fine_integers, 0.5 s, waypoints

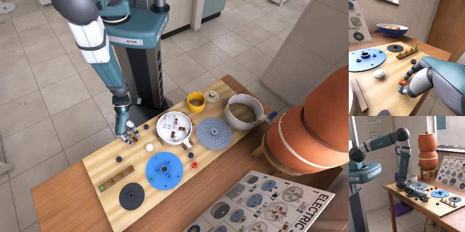R 473 179 33, 15 52 -84, 96 -29 0, 12, tips 15 28 125, 15 66 125, 6 43 74. Base. Camera 732 419 748, -51 -10 -86, -23 97 2
47252,17944,3341,-21890,-16242,-6421,1173,1475,2786,12454,1513,6584,12516,626,4333,7430,0,0,0

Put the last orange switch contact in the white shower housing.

47253,17936,3321,-21915,-16237,-6425,91,1493,3616,12459,1521,5824,12528,620,4333,7440,0,1,1
